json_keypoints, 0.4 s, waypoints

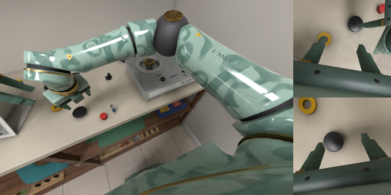R 500 146 78, 34 20 -92, 50 -87 0, 78. L 515 263 150, 10 -39 -91, -96 -27 1, 66. Base. Camera 174 -27 409, 56 -23 -80, -38 -93 0
{"right": {"points": [458.3, 121.8, 188.1, 475.2, 188.0, 77.9, 524.2, 103.2, 78.0]}, "left": {"points": [503.4, 310.6, 259.4, 473.5, 251.8, 150.4, 556.4, 274.8, 149.1]}, "base": [0.0, 0.0, 0.000]}

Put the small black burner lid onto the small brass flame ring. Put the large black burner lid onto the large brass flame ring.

{"right": {"points": [459.8, 120.8, 187.6, 476.5, 187.2, 77.5, 525.5, 102.3, 77.4]}, "left": {"points": [505.3, 309.4, 258.8, 475.1, 250.7, 149.7, 558.0, 273.7, 148.3]}, "base": [-13.2, -2.2, 0.045]}
